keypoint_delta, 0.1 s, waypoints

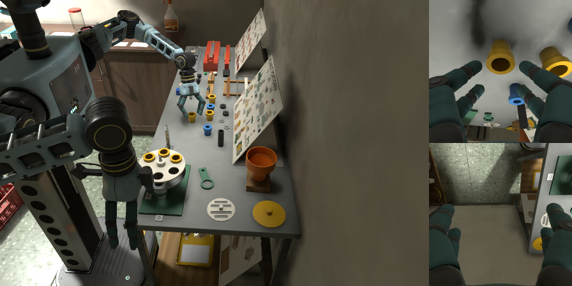R -162 484 360, 0 100 0, 6 0 100, 112, tips 19 -66 131, 19 66 131, -19 66 131, -19 -66 131. L -95 714 1067, 11 94 -32, 95 0 33, 46, tips 19 31 131, 19 -31 131, -19 -31 131, -19 31 131. Base. Camera 1631, 0 64 77, 100 0 0

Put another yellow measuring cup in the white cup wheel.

R500500500500499500499500500t500500500i500500500m500500500r500500500 L501508497504500500495501499t500500500i500499500m500500500r500500500 B500499500
